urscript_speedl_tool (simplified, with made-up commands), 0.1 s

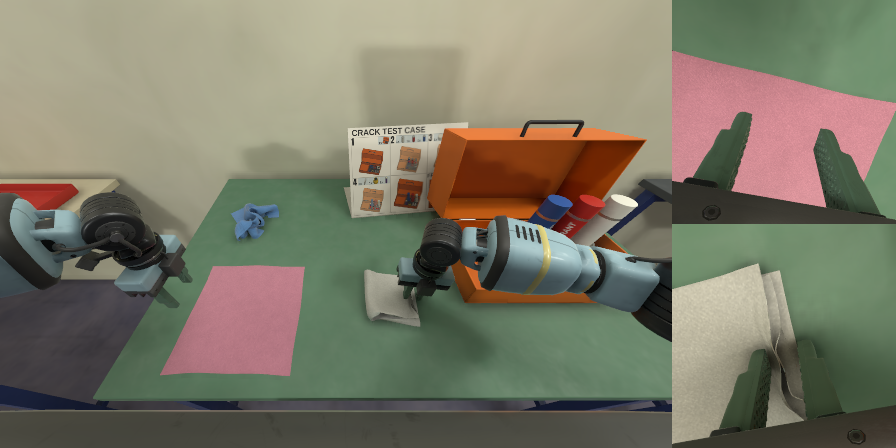R 198 531 289, -2 100 2, 99 2 -12, 23. L -344 445 252, 0 100 0, 1 0 100, 49. Base. Head 0 44. Camera 549, 0 70 72, 100 0 0

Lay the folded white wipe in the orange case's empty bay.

right: speedl(in_tool([0.000, 0.041, -0.001, 0.00, 0.00, 0.00]), a=5)
right: rq_move(203)
left: speedl(in_tool([0.000, 0.000, 0.000, 0.00, 0.00, 0.00]), a=5)
left: rq_move(140)
set_base([0.000, 0.000, 0.00])
set_head([0.00, 0.00])
